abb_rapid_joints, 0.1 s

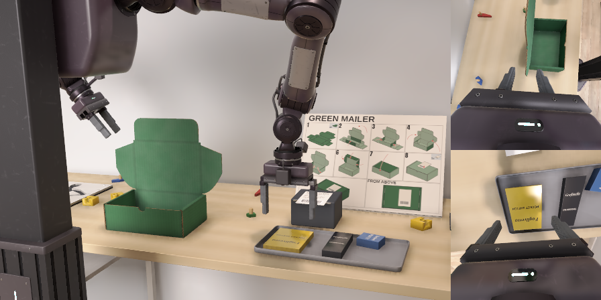R joints 29 78 -73 100 -49 -17 107, 313 -409 88, 0 0 -100, -6 -100 0, 108. L joints 47 69 -67 112 -51 6 36, 427 164 251, 12 -59 -80, -99 -5 -11, 45. Torso joints 899. Base. Camera -894 -745 492, 91 37 -19, 37 -93 -3
T_ROB_R: MoveAbsJ [29.5,78.4,-72.7,100.2,-48.9,-16.6,106.8], vmax, fine, tool0;
T_ROB_R: g_MoveTo 108.2;
T_ROB_L: MoveAbsJ [47.1,69.3,-67.1,112.5,-51.0,5.7,35.7], vmax, fine, tool0;
T_ROB_L: g_MoveTo 45.0;
Set_torso [899.0];
Set_base [0.0,0.0,0.0];

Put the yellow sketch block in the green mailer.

T_ROB_R: MoveAbsJ [29.5,78.3,-72.7,100.2,-48.9,-16.8,106.9], vmax, fine, tool0;
T_ROB_L: MoveAbsJ [46.9,69.2,-67.1,111.5,-49.8,7.5,32.1], vmax, fine, tool0;
